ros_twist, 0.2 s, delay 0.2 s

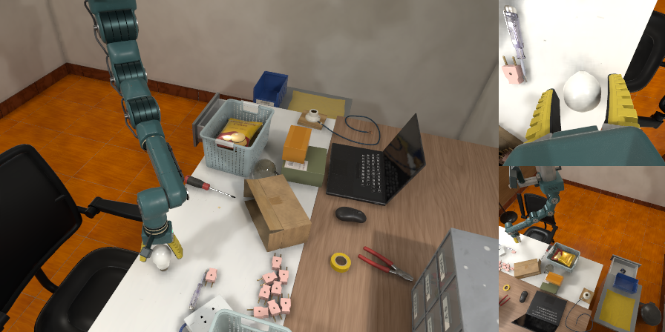R 498 -61 503, 0 0 -100, -32 -95 0, 80. Base. Camera 1181 -146 1439, -67 36 -66, 44 90 4

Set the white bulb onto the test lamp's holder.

twist: {linear: {x: 0.000, y: 0.000, z: 0.000}, angular: {x: 0.00, y: 0.00, z: 0.00}}
gripper: {position: 0.048}
cmd_vel: {linear: {x: 0.000, y: 0.000}, angular: {z: 0.00}}
